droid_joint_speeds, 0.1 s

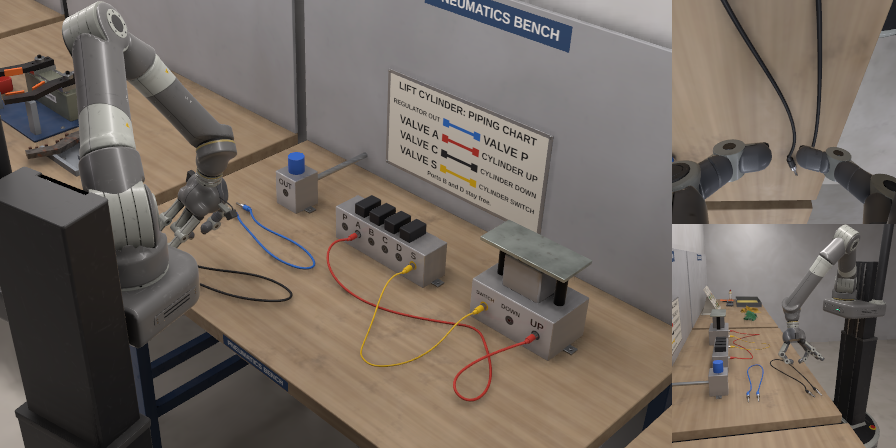R joints -52 52 -38 116 -86 -51 -19, 505 237 95, 0 28 -96, -98 21 6, 22, tips 0 -24 158, 30 125 157, 0 22 160, -30 125 157. Torso joints 875. Base. Camera -958 -1121 1401, 70 46 -54, 55 -84 0

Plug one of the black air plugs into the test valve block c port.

[-0.28, 0.04, 0.13, -0.21, -0.17, 0.00, -0.06, 0.86, 0.000, 0.000, 0.000, 0.000, 0.000, 0.000, 0.000, 0.000, 0.000, 0.000, 0.000, 0.000, 0.005, 0.000, 0.000, 0.00]
